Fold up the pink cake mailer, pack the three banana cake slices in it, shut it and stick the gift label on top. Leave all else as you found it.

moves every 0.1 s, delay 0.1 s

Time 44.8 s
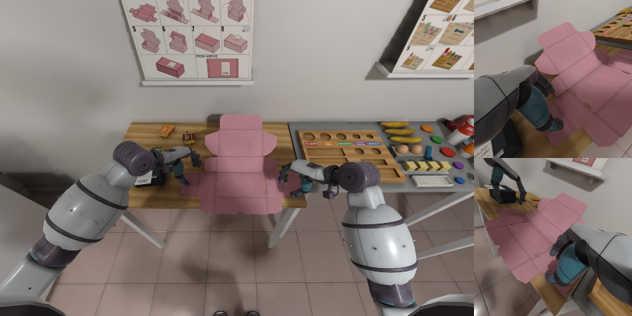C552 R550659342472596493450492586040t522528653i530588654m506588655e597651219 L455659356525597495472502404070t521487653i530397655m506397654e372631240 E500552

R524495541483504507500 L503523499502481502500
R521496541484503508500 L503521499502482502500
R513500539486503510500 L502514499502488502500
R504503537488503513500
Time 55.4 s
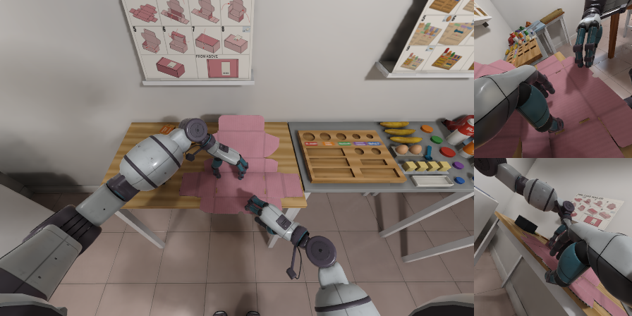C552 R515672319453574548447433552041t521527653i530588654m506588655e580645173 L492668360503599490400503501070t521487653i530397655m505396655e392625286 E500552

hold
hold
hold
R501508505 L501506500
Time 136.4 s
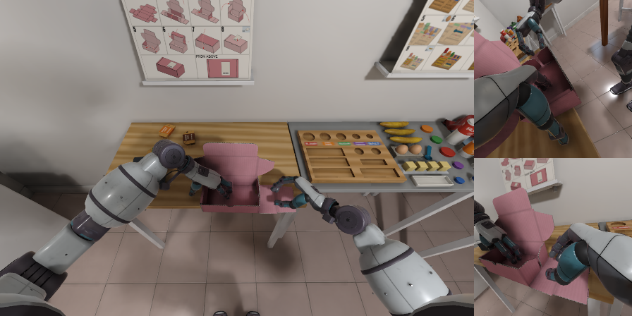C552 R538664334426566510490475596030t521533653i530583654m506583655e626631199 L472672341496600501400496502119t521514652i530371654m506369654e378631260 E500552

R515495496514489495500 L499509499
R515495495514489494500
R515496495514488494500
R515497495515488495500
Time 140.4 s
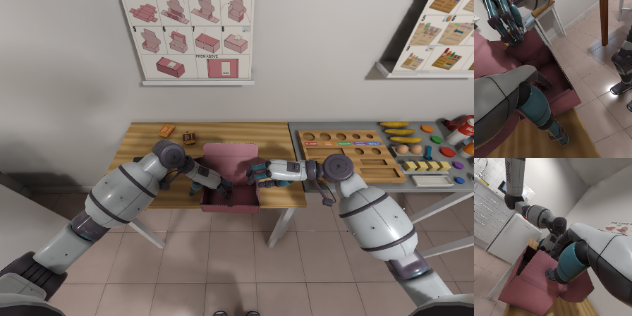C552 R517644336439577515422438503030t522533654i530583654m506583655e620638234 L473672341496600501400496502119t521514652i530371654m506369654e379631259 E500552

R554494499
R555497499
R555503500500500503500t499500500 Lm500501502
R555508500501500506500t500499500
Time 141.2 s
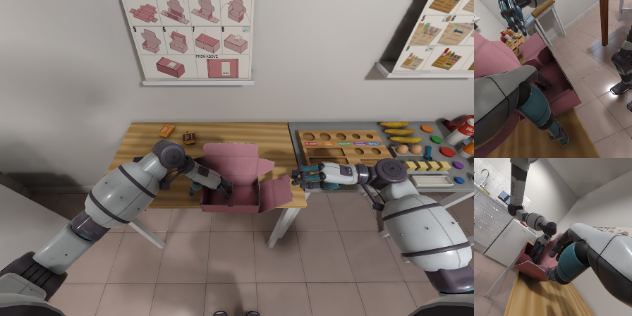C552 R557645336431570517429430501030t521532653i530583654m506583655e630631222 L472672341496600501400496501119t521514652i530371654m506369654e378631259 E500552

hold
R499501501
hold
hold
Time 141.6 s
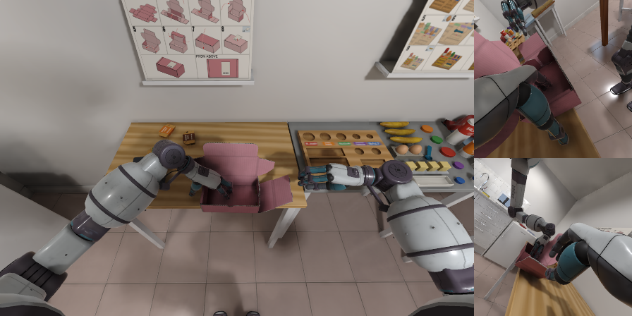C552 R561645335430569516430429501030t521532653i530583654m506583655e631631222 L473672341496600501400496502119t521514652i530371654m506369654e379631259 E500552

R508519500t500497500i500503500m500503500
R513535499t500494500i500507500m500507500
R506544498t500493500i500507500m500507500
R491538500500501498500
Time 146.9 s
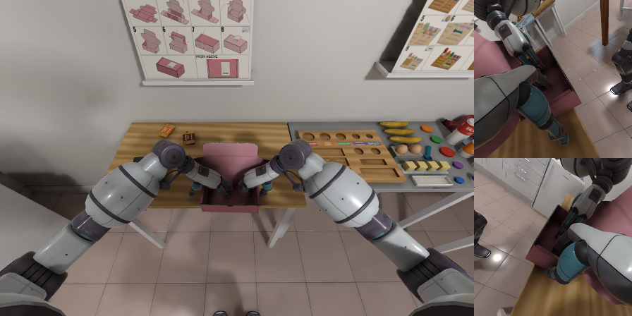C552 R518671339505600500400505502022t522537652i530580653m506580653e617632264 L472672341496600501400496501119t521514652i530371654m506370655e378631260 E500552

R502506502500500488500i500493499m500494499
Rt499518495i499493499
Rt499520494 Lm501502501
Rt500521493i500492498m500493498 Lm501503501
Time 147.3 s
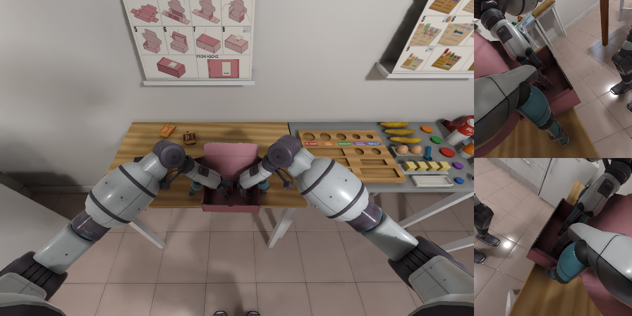C552 R518671339519598501402519501023t522536653i530579653m506581653e615632269 L473672341496600501400496501119t521514652i530371654m505368655e379631260 E500552

R504506502499501498500
Rt500522493i500491498m500492498
hold
Rt500523492i500490497
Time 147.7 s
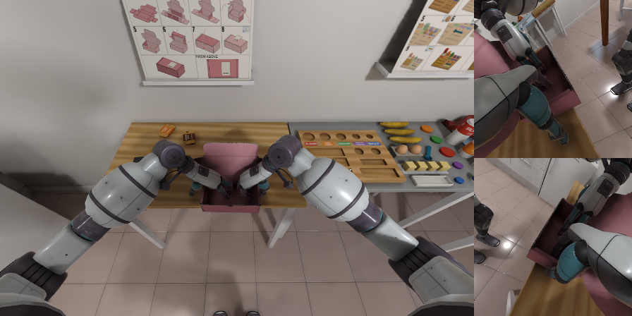C552 R518671339519598500402519502021t522538653i530578653m506581653e615632269 L473672341496600501400496501119t521514652i530371654m506369654e379631260 E500552

hold
hold
Lm501502501
hold
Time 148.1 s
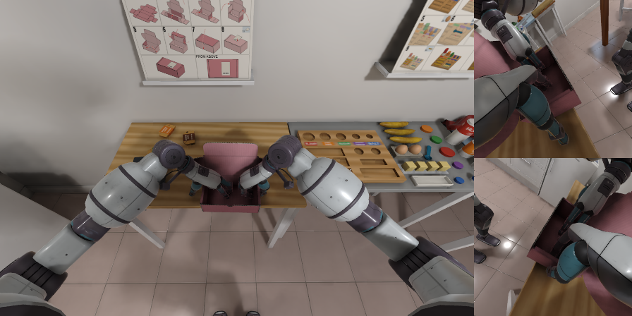C552 R518671339519598500402519502017t522540652i530576652m506578653e615632269 L472672341496600501400496501119t521514652i530371654m506370654e379631260 E500552

Rt500521493i499492498m500494499
hold
hold
Rt500521493i500492498m501495499
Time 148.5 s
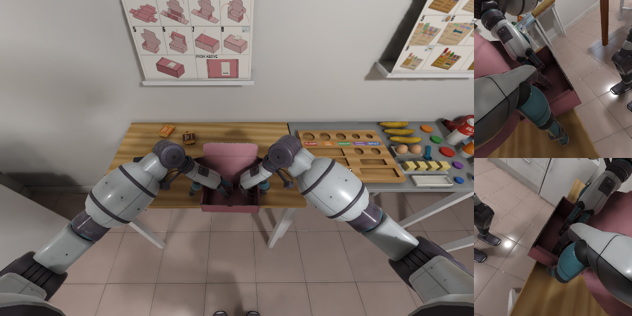C552 R519671339520598500402520502012t522542651i529574651m506575652e615631269 L472672341496600501400496501119t521514652i530371654m506370654e378631260 E500552

hold
R499504502i500492498
Rt500520493m500496499
Ri500493498 Lm501501502
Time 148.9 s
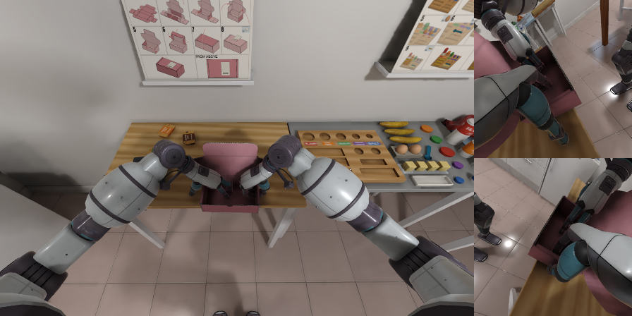C552 R519671339521598500402521502006t522545651i529571651m507572652e614631269 L472672341496600501400496501119t521514652i530371654m506370654e378631260 E500552

Rt500520493
Ri500493498m500496498
hold
hold
hold
Rt499520493i500494498
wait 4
Rm500496498
Lm500500501
hold
hold
L498490500
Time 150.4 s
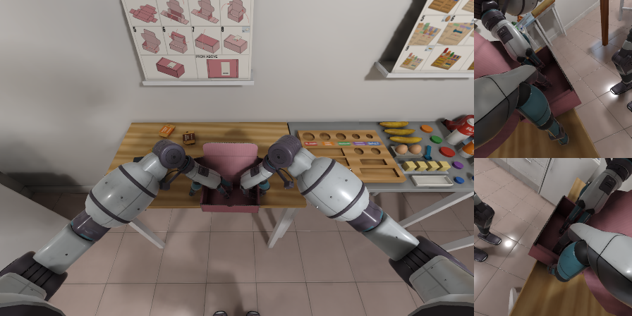C552 R519671339521598500402521502005t522545651i530570652m506571652e615631269 L472672341496600501400496501119t521514652i530371654m506370655e378631260 E500552

L498470499
Rt500520493i500492497m500494497 L497454497
L495451490m500500499
Rm500493497 L493454483
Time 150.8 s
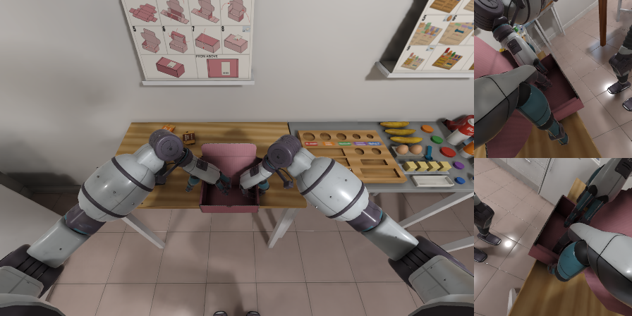C552 R519671339521598500402521502005t521546651i530571652m506572652e614631269 L471659339492600501400492502119t521514652i530371654m506370656e377628262 E500552

L491459480
L494476487
L497492495
hold
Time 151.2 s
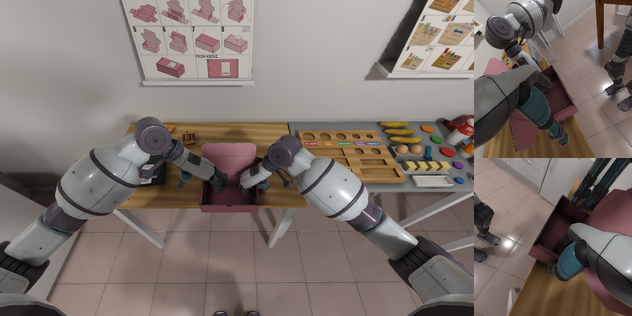C552 R519671339521598500402521502005t521546651i530571652m506572652e615631269 L469645333491600501400491502119t521514652i530371654m506370655e371623264 E500552

hold
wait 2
L500501499
Rm501492496
L500501499
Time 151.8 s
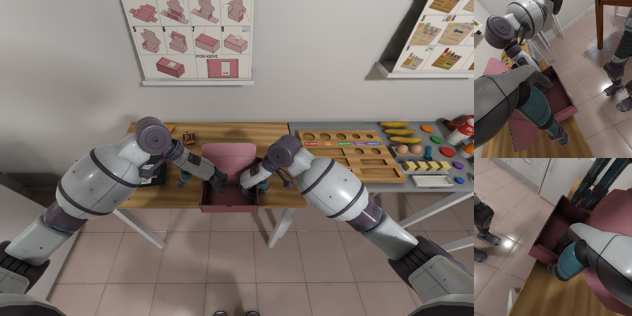C552 R519671339521598500402521502005t521546651i530571652m506572652e614631269 L469645333491600500400491502119t521514652i530371654m506370655e371623264 E500552

hold
hold
hold
R502504499500499507500e503504488 L504497509502495497500t500497501i500504501m500503500
R503504499500498513500 L508493518504489493500t500493502i500507501m500507500
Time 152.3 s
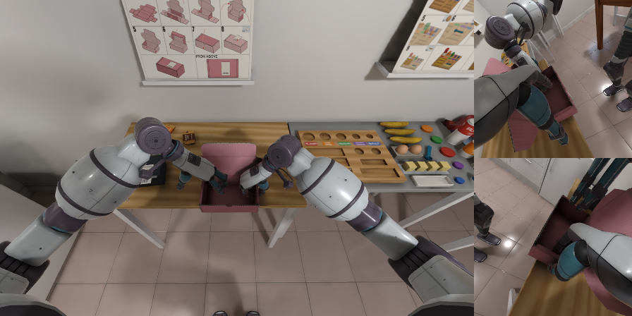C552 R519671339521598500402521502004t521546651i530571652m506572652e614631269 L469645333491600500400491502119t521514652i530371654m506370655e371623263 E500552

R505504499500498517500 L511491522506486491500t500491501i500509500m500510500e508512490
R506504501500499516500t500518494m500491496 L512492521506486491500t500489501i500505499m500510500
R507504509500499511500 L516494519506486491500t500490500i500503498m500510500
R508504519t500515495i499489497 L521496516506486491500t500490500i500504499m500510500
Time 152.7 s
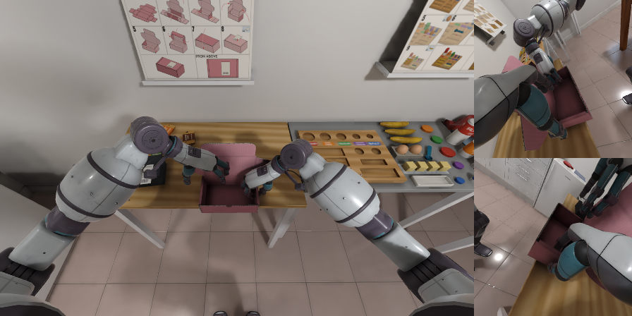C552 R519671339501600500400501500004t521548651i530572652m506573653e618632261 L473642340502600506401503485102t522504654i530383656m506380654e374626261 E500552

R509504526 L526500513506486491500t500490500i500507500m500511500
R510504527 L529503510506487491500t500490500i500510500m500511500
R511504526 L531504506506487491500t500491500i500511500m500511500
R511504526 L533504502506486491500t500491500i500510500m500511500e531527475
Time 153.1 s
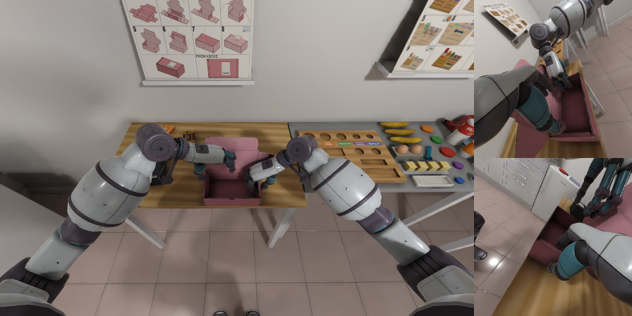C552 R522671347496600500400496499004t521549651i529573653m506573653e618631264 L483641346512598514407516467078t522491654i530391655m506394655e381634256 E500552

R510504525m501489495 L533505501507486491500t500492500i500510500m500511500e536529472
R510504526 L533507501507486491500t500491500i500510500m500511500
R510504526 L533507501506486491500t500491500i500511500m500511500
R510503527 L534506501506486491500t500491500i500511500m500505500
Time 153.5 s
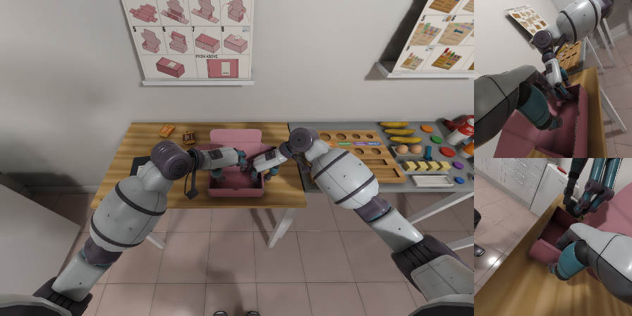C552 R526671357496600500400496499004t521548651i529572653m507573653e616630271 L496643348520595525418530452054t522480654i530405655m506408655e394645246 E500552

R510504526 L535506502507486492500t500490500i500506500m500505500
R510504526 L535507502507486492500t500496500i500505500
R510504525 L535507502506486491500t500496500
R510504525 L534508503506486491500t500496499i500504499m500502499e555514462
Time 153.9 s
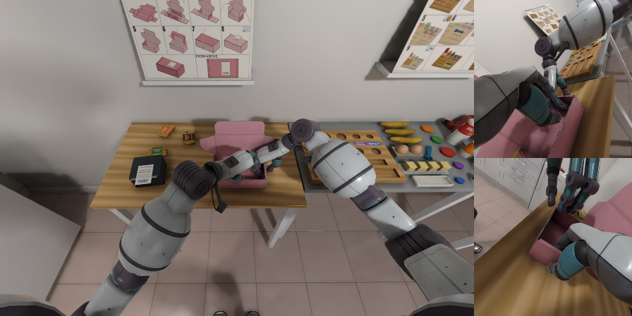C552 R529671367496600500400496499004t521548651i529572653m507573653e613628277 L510645349526589537432544441034t522470654i530415655m506416655e414654234 E500552

R509504525 L533510506506486491500t500498500i500501500m500501500e545509470
R509504525t500514495i500488495m500488494 L532511509506485492500t500499500m500499500e538506477
R506504516 L530514512506486492500m500499500e536504481
L527514516507487492500e537503485
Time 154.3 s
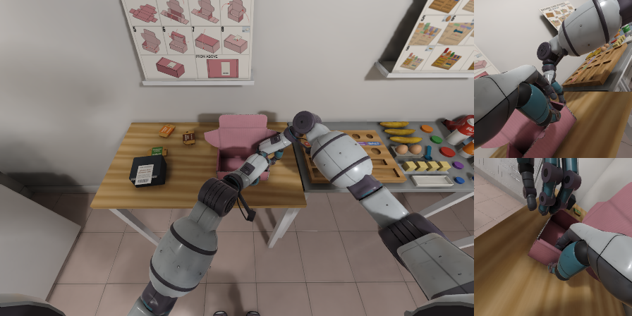C552 R533671377496600500400496499004t521548651i530572653m507572653e610626283 L523648352528583548451556433030t522467654i529417655m506417654e432659222 E500552

R501504501 L524517521505490494500e531502496
L521518523503494496500e528501504
L513511517502497498500e518500505
L505506507
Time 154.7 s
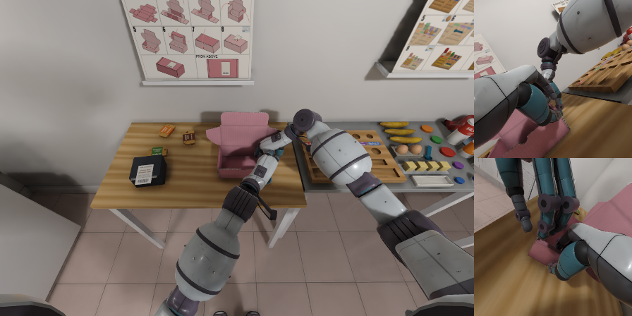C552 R533671379497600500400497499003t521548651i530572653m506572653e610625284 L533654360528577557466564431030t522467654i529417655m506416654e445659221 E500552

hold
hold
R501504501t499512496i500490496 L498503500
Rt499509497i500492497m500490494 L496505501
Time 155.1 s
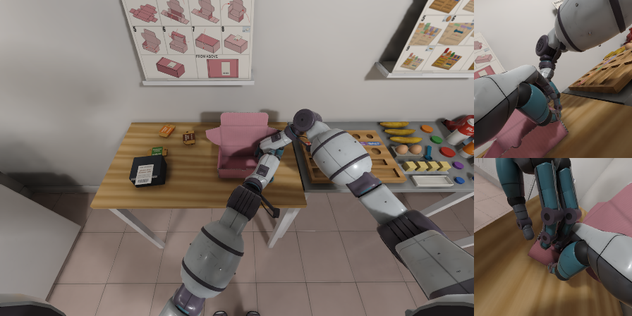C552 R534671379497600500400497499003t521548651i530572653m506572653e610625284 L534655361528576558467564431030t522467654i529417655m506416654e447659221 E500552

R501505501t499507498i500493498m500491495 L495507501500501500500
Rt500506498i499494498m500492496 L495506501
Ri500495498m500493496 L497508501
Ri500496499m500494497 L499510500
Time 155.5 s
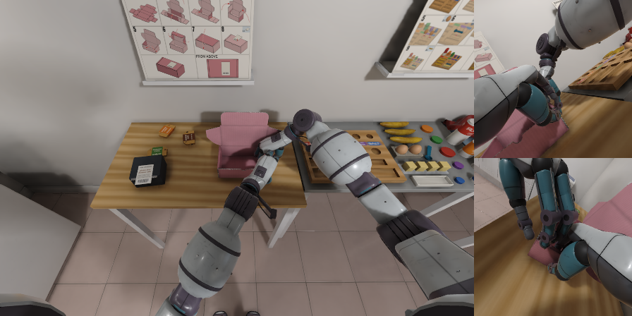C552 R533671379497600500400497499004t521547651i530572653m506572652e610625284 L533657362528576558466565431030t522467654i529417655m506416654e444659221 E500552

Rt500506498i500497499 L501511500
Rt500506499 L500510501
Rt500505499 L500512501
L500514501m500502501
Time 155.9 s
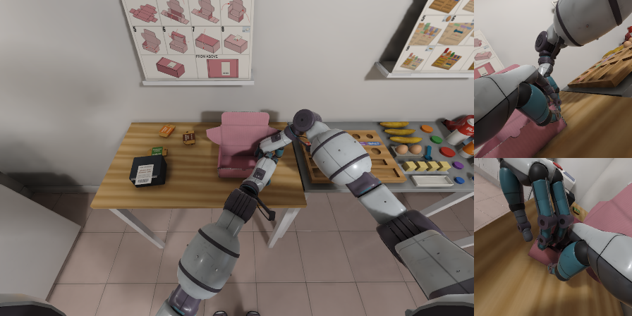C552 R533672379497600500400497499005t521547651i530572653m506572652e610625284 L532660362529576559467565432031t522467654i529417655m506415654e444659220 E500552

R501504501t501506499i500496499 L500514502
Lm500505501
Rm501494498 Lm500507501
Rt501507498
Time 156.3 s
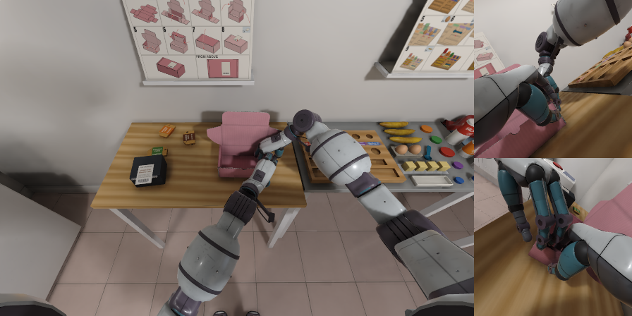C552 R534672379497600500400497499005t520546652i530572653m506572652e610626285 L532661361529575560467567433032t522467654i529417655m506412654e444659219 E500552

Rt501505498i500497499m500495498 Lm500508501
Rt500502500i500499500m500498499 Lm500509500
Rt500499500i500501500m499500500 L500513504
Rm500501500 Lm500510500
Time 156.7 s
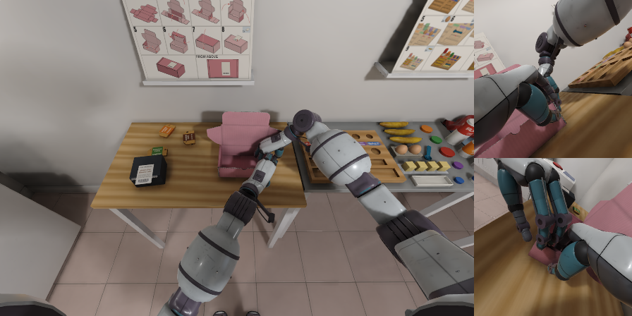C552 R534672379497600500400497499006t520546652i530572653m506572653e610626285 L532660361529574560467567434032t522467654i529417655m506413655e444659219 E500552

Rt500499500i500501500m500501500 Lm500510499
Rt500499500i500501500m500501500 Lm500511499
Rt500497500i500503500m500503499 Lm500512498
Rt501492500i500508500m500507500
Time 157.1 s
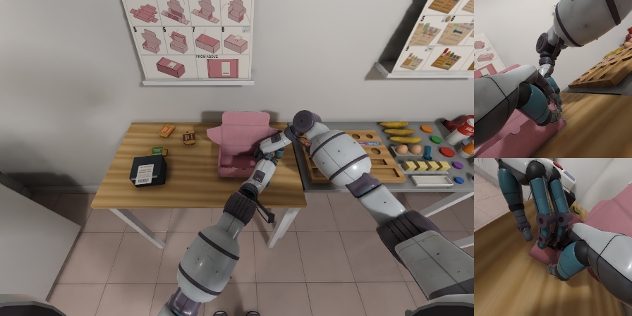C552 R534672379497600500400497499009t520544652i530574653m505573653e610626284 L532660361529574561467567434032t522467654i529417655m506413655e444659219 E500552

Ri500508501m500508501 Lm500512498
Rt501494501m500504502 Lm500513498
Ri500501501
R500500502i500499501m500500501
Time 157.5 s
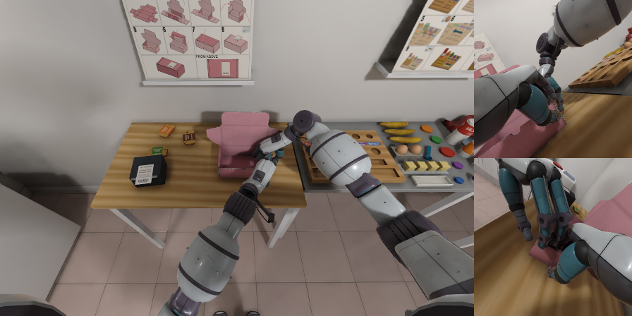C552 R534672379497600500400497499024t521537653i530582654m505581654e610626284 L532660361529574561467567434031t522467654i529417655m505414655e444659219 E500552

Rt500499500 Lm501513497
hold
R500501502 Lm501514497
Lm500514497
R500501502
